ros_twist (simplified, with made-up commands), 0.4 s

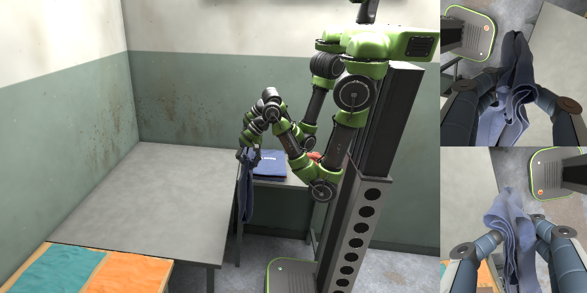R 398 -28 1199, 1 0 -100, -100 7 -1, 2, tips 0 -9 145, 12 10 147, -12 11 148. L 398 168 1198, 2 1 -100, 97 23 2, 5, tips 0 11 144, 12 -11 149, -12 -11 148. Base. Camera 370 1113 1760, 13 -88 -46, -99 -16 2

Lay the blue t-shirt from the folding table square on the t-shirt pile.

right_twist: {linear: {x: 0.000, y: 0.001, z: 0.001}, angular: {x: 0.00, y: 0.00, z: 0.00}}
right_gripper: {position: 0.000}
right_thumb: {thumb_x: 0.000, thumb_y: 0.000, thumb_z: 0.000}
right_index: {index_x: 0.000, index_y: 0.000, index_z: 0.000}
right_middle: {middle_x: 0.000, middle_y: 0.000, middle_z: 0.000}
left_twist: {linear: {x: 0.000, y: -0.001, z: 0.000}, angular: {x: 0.00, y: 0.00, z: 0.00}}
left_gripper: {position: 0.000}
left_thumb: {thumb_x: 0.000, thumb_y: 0.000, thumb_z: 0.000}
left_index: {index_x: 0.000, index_y: 0.000, index_z: 0.000}
left_middle: {middle_x: 0.000, middle_y: 0.000, middle_z: 0.000}
cmd_vel: {linear: {x: 0.011, y: 0.024}, angular: {z: -0.168}}
